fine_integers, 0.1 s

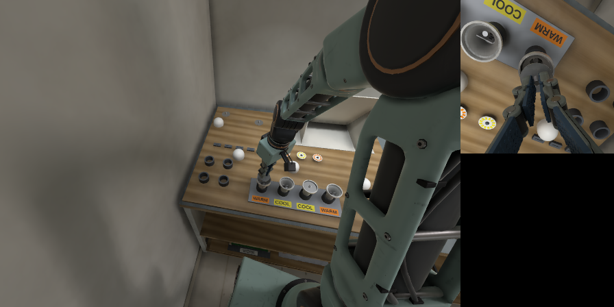R 399 173 127, 6 9 -99, -80 60 0, 8. Base. Camera -7 161 693, 61 22 -77, 34 -94 0
39937,17308,12682,-13664,27237,763,831,0,0,0

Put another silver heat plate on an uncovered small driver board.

39782,17146,12382,-13667,27258,766,566,-4,-24,-2
